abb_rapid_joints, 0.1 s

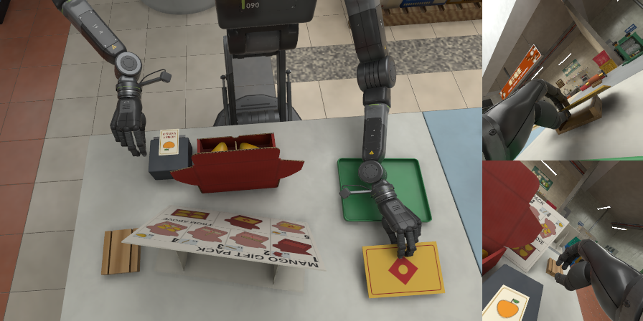R joints 36 98 -69 132 -27 -39 114, 418 -380 161, 57 0 -82, 82 0 57, 13, tips 15 33 124, 24 61 126, 6 60 125, -10 41 66, -21 39 60. L joints 41 20 -38 49 -83 -29 123, 732 297 48, 81 17 -57, -56 -11 -82, 1, tips 15 -39 123, 24 -55 125, 7 -55 124, -10 -40 60, -21 -40 54. Torso joints 311. Base. Camera 799 -111 894, -40 0 -92, 8 100 -3
T_ROB_R: MoveAbsJ [36.3,97.5,-68.9,131.9,-26.7,-38.9,114.2], vmax, fine, tool0;
T_ROB_R: g_MoveTo 12.7;
T_ROB_R: Set_thumb [14.7,33.2,124.4];
T_ROB_R: Set_index [24.3,61.3,125.9];
T_ROB_R: Set_middle [6.1,60.5,125.3];
T_ROB_R: Set_ring [-9.8,40.7,65.6];
T_ROB_R: Set_little [-21.4,38.7,59.7];
T_ROB_L: MoveAbsJ [40.6,19.6,-38.1,49.0,-83.2,-28.8,123.0], vmax, fine, tool0;
T_ROB_L: g_MoveTo 0.9;
T_ROB_L: Set_thumb [15.4,-39.1,122.8];
T_ROB_L: Set_index [23.6,-54.8,124.6];
T_ROB_L: Set_middle [6.5,-55.3,123.9];
T_ROB_L: Set_ring [-9.6,-40.0,59.8];
T_ROB_L: Set_little [-21.1,-39.8,54.1];
Set_torso [310.7];
Set_base [0.0,0.0,0.0];

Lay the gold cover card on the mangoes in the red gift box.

T_ROB_R: g_MoveTo 12.9;
T_ROB_R: Set_thumb [14.7,33.3,124.4];
T_ROB_R: Set_index [24.3,61.5,125.9];
T_ROB_R: Set_middle [6.1,60.2,125.3];
T_ROB_R: Set_ring [-9.8,40.8,65.6];
T_ROB_R: Set_little [-21.2,38.7,59.7];
T_ROB_L: MoveAbsJ [41.4,19.8,-35.3,51.7,-77.6,-26.6,115.1], vmax, fine, tool0;
T_ROB_L: g_MoveTo 0.0;
T_ROB_L: Set_thumb [16.2,-47.4,119.9];
T_ROB_L: Set_index [22.7,-50.7,123.1];
T_ROB_L: Set_middle [5.7,-50.1,121.7];
T_ROB_L: Set_ring [-9.7,-40.6,58.1];
T_ROB_L: Set_little [-21.0,-40.7,52.5];
Set_base [0.0,0.1,0.0];
